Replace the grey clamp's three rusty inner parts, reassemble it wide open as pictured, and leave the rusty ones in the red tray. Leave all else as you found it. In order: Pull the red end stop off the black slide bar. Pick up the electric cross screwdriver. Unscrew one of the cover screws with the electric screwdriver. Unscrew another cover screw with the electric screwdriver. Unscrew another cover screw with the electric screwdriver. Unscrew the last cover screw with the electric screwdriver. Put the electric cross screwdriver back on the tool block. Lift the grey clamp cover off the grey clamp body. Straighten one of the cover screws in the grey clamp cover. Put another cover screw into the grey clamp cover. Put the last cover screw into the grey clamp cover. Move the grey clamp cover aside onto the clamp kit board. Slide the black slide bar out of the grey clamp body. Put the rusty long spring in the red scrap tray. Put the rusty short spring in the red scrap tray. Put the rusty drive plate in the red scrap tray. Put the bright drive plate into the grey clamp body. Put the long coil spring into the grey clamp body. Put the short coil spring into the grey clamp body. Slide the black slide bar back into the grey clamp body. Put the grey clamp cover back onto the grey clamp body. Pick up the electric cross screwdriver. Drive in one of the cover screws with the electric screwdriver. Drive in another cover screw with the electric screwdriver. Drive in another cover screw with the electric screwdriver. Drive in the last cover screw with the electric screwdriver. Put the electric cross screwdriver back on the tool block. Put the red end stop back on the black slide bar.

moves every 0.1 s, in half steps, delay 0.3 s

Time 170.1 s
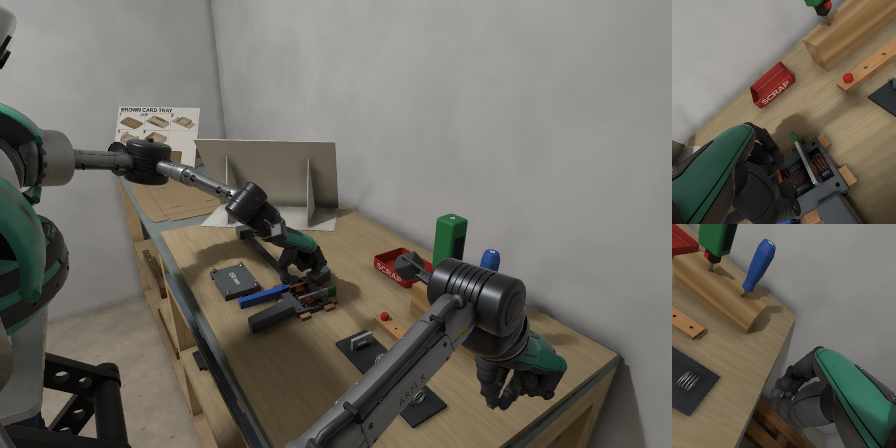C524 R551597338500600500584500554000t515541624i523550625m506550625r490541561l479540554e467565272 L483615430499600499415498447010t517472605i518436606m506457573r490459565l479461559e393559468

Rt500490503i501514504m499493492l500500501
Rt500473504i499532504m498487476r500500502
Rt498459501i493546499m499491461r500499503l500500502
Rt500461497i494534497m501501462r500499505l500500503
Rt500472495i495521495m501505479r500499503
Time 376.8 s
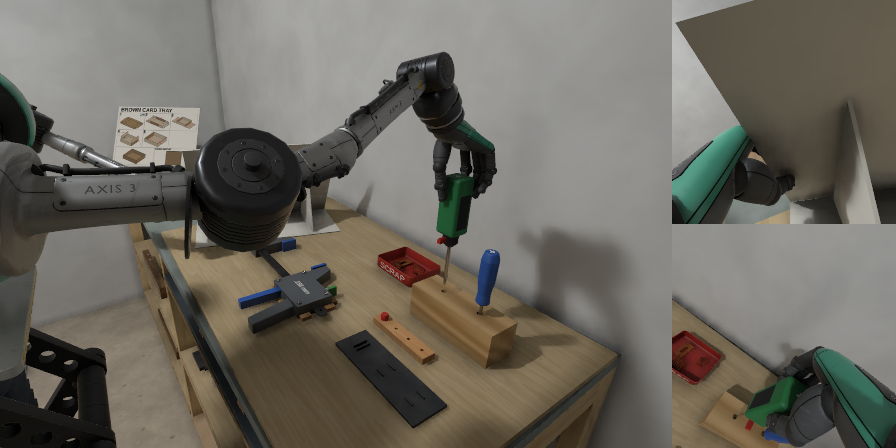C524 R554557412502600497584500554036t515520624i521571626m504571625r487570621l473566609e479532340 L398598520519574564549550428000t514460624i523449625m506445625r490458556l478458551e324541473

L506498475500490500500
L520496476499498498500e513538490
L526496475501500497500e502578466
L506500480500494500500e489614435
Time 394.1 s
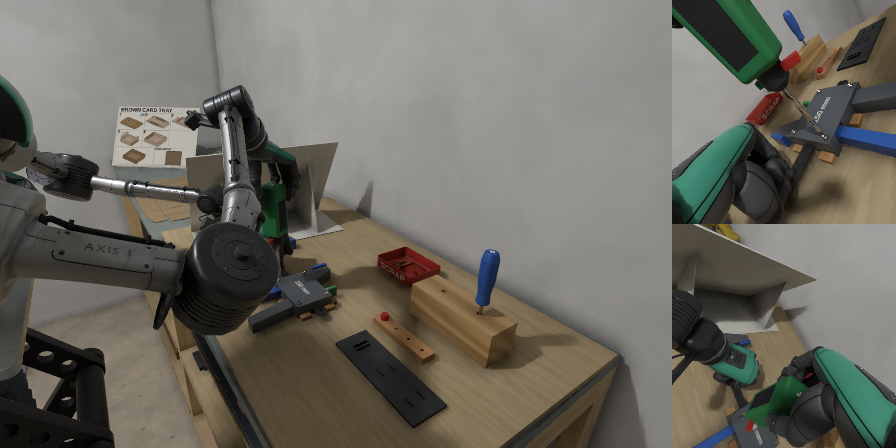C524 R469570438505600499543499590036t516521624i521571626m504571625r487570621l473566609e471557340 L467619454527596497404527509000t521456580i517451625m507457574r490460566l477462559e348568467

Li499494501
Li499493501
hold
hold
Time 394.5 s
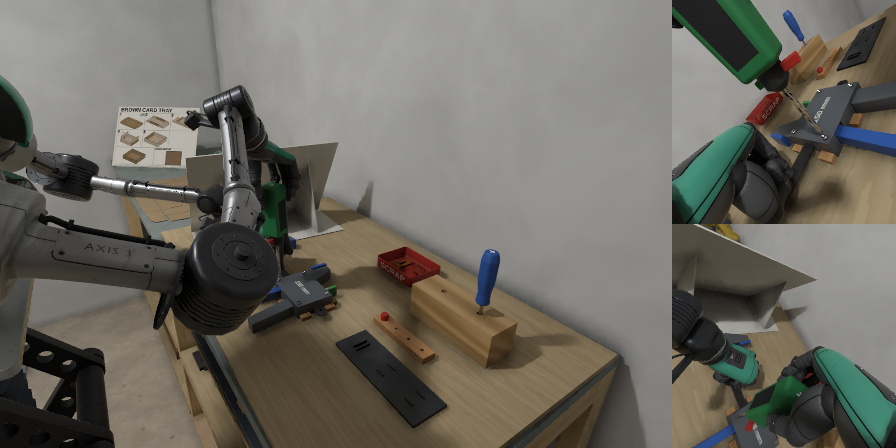C524 R469570438505600499543499590036t516521624i521571626m504571625r487570621l473566609e471557340 L467619454527596497404527509000t521456580i517451625m507457574r490460566l477462559e348568467

Li499493501
Li499492501
hold
hold
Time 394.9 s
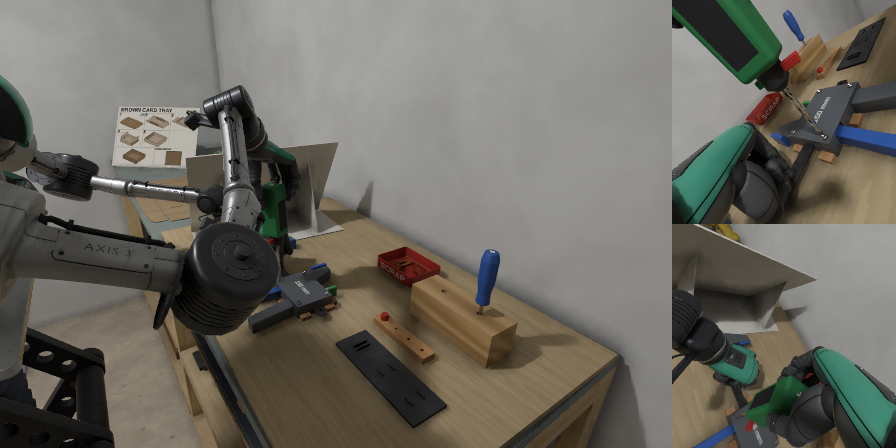C524 R469570438505600499543499590036t516521624i521571626m504571625r487570621l473566609e471557340 L467619454527596497404527509000t521456580i517451625m507457574r490460566l477462559e348568467

hold
hold
R505514502 Li499492501
R505510502
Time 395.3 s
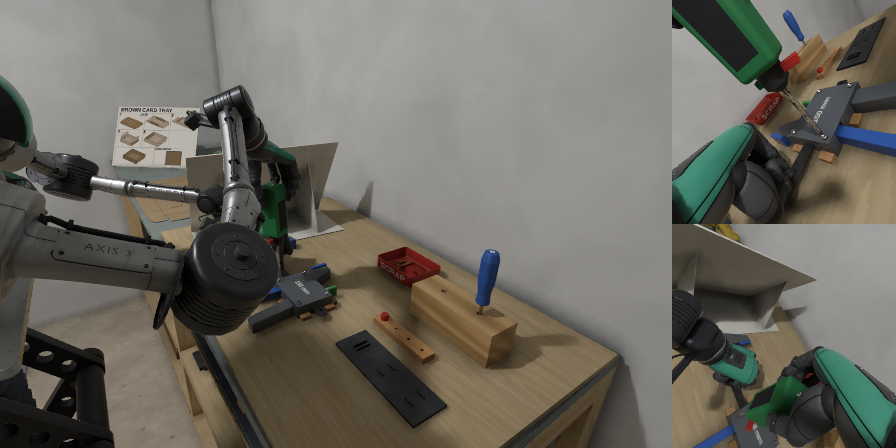C524 R469570438505600499543499590036t516521624i521571626m504571625r487570621l473566609e471557340 L467619454527596497404527509000t521456580i517450625m507457574r490460566l477462559e348568467

R505508502 Li499491502
R505506502
hold
R503506501
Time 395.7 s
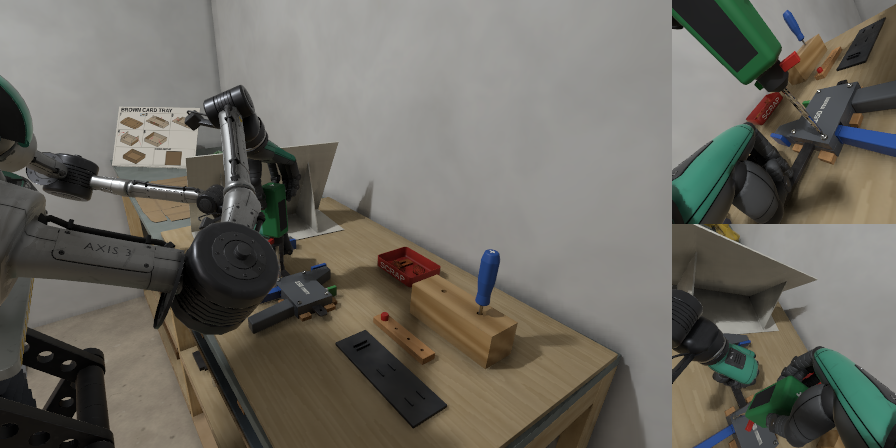C524 R469570438504600499543499590036t516521624i521571626m504571625r487570621l473566609e471557341 L467619454527596497404527509000t521456580i517450625m507457574r490460566l477462559e348568467

R503506501t501539485i499478493
R504506500
Li498490502
R504506498
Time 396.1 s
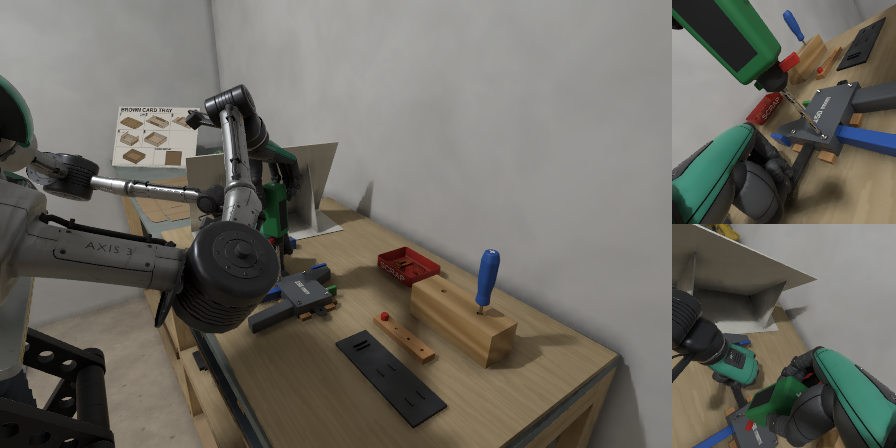C524 R469570438504600499543500590036t516521624i521571626m504571625r487570621l473566609e471557341 L467619454527596497404527509000t521456580i517450625m507457574r490460566l477462559e348568467

hold
R502506499 Li498489502
R503508501
hold
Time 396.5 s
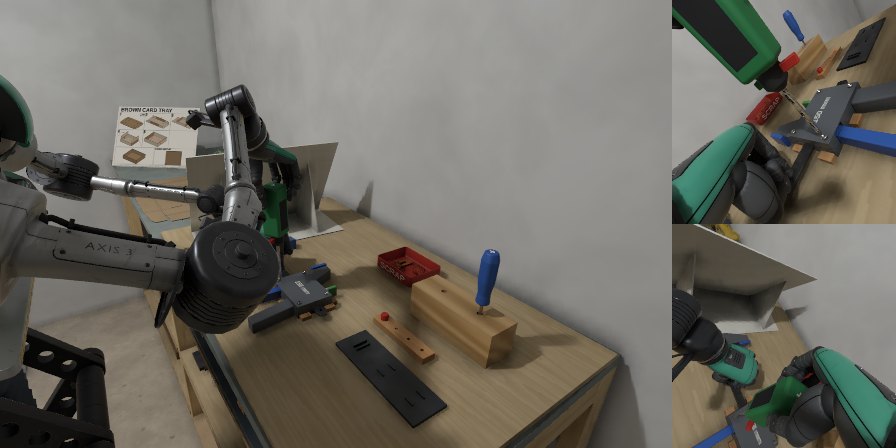C524 R469570438504600499543499590036t515520624i521571625m504571625r487570621l473566609e471557340 L467619454527596497404527509000t521456580i517450625m507457574r490460566l477462559e348568467

hold
hold
Li498492501
hold
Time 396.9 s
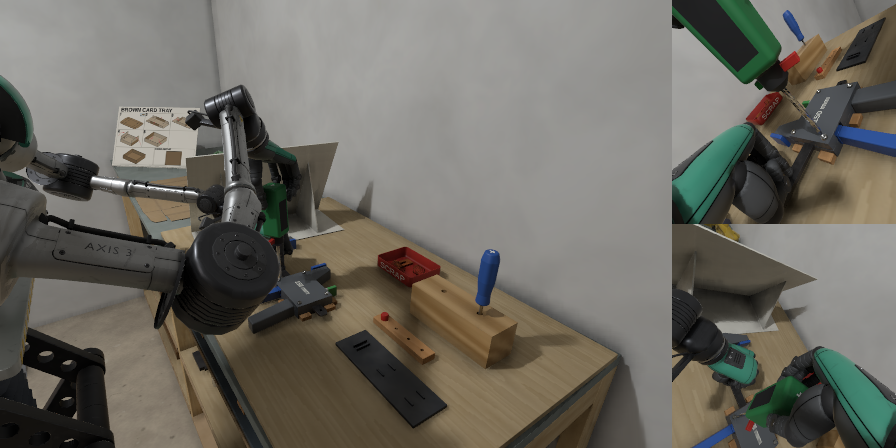C524 R469570438504600499543499590036t515520624i521571625m504571625r487570621l473566609e471557340 L467619454527596497404527510000t521456580i517448626m507457574r490460566l477462559e348568467

Li499492501
hold
Li499493501
hold
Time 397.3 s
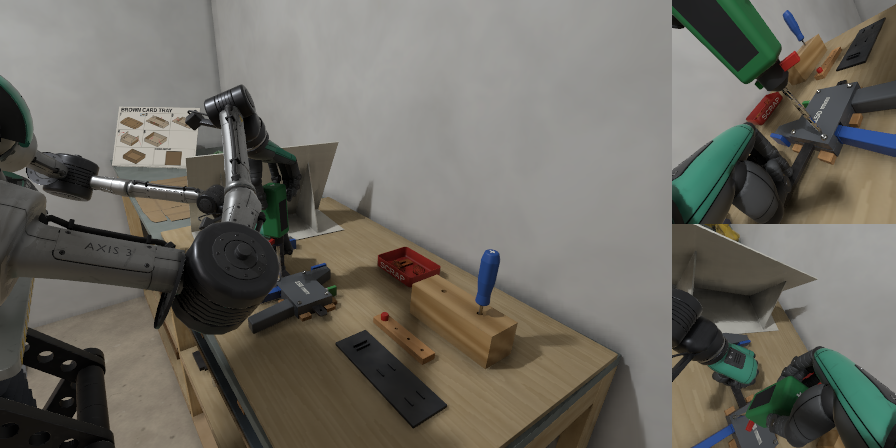C524 R469570438504600499543499590036t515520624i521571625m504571625r487570621l473566609e471557340 L467619454527596497404527510000t521456580i517448626m507457574r490460566l477462559e348568467

hold
R503502503 Li499495501
hold
hold
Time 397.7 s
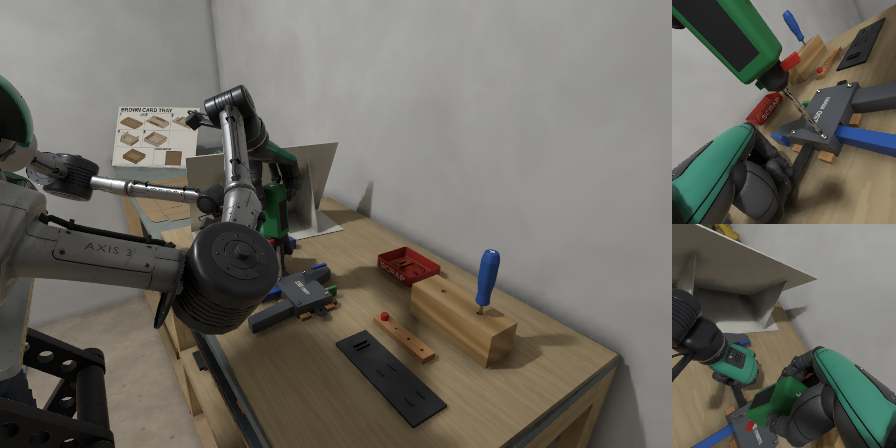C524 R469571437504600498543500590036t515520624i521571625m504571625r487570621l473566609e471557340 L467619454527596497404527510000t521456580i517449626m507457574r490460566l477462559e348568467

R501496502
R503490501
R503484501
R501482502 Li499494501
R500486500 Li499494501
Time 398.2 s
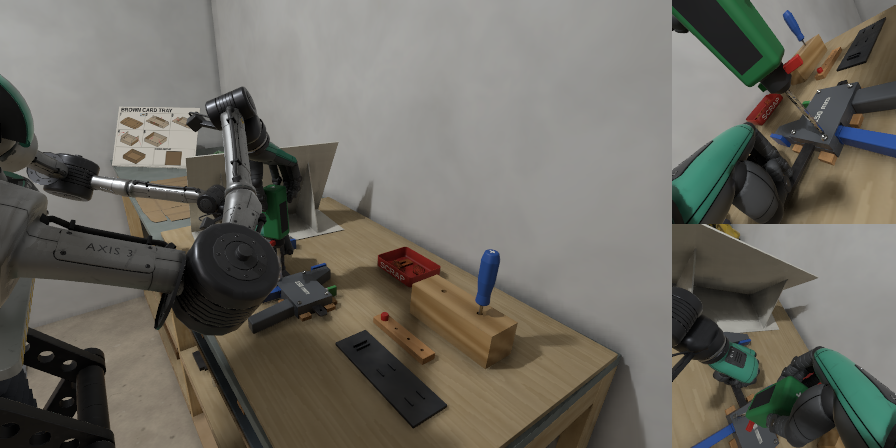C524 R469571438504600498543500590036t515520624i521571625m504571625r487570621l473566609e471557340 L467619454527596497404527510000t521456580i517449625m507457574r490460566l477462559e348568467

Li499494501
hold
hold
R499500503
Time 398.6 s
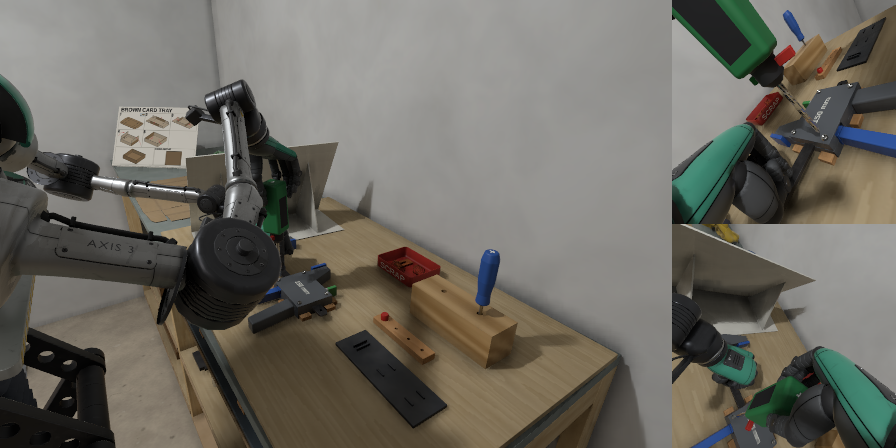C524 R469568438504600498543500590036t515520624i521571625m504571625r487570621l473566609e472556341 L467619454527596497404527510000t521456580i517450625m507457574r490460566l477462559e348568467

R496502502
R496506502
R498510501
R500512500
R502512499
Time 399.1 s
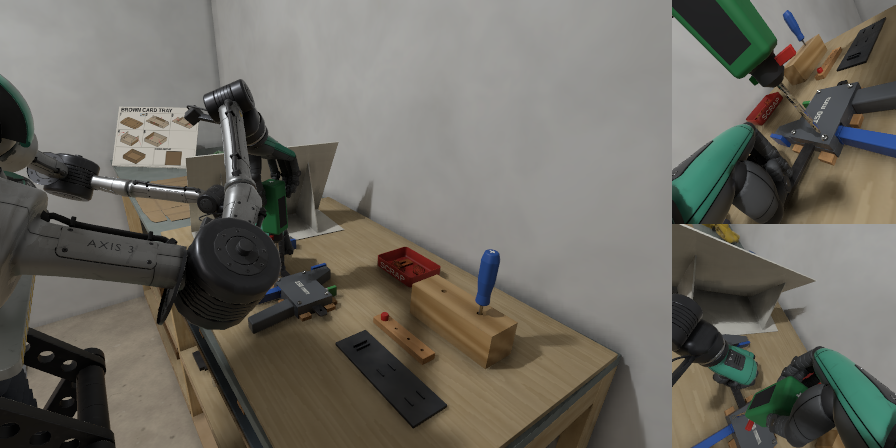C524 R469568438504600498543500590036t515520624i521571625m504571625r487570621l473566609e471556341 L467619454527596497404527509000t521456580i517450625m507457574r490460566l477462559e348568467

R503510501
R503510501
R501512502
hold
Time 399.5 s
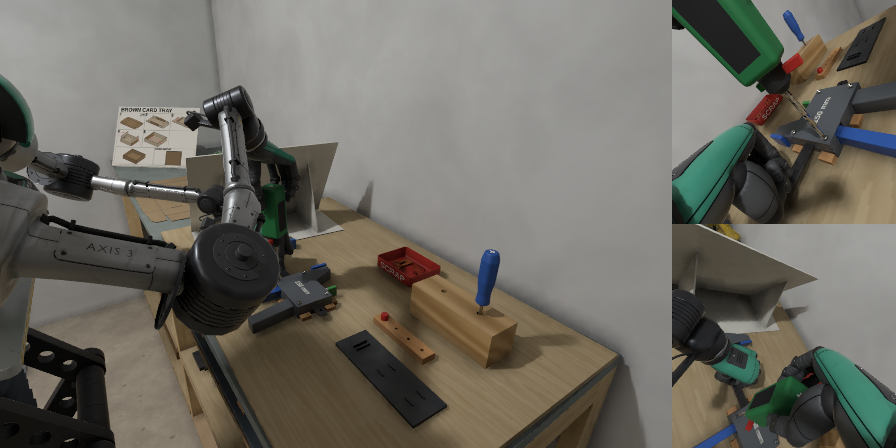C524 R468570438504600499543500590036t515520624i521571625m504571625r487570621l473566609e471557341 L467619454527596497404527509000t521456580i517450625m507457574r490460566l477462559e348568467

hold
Li499495501
hold
hold
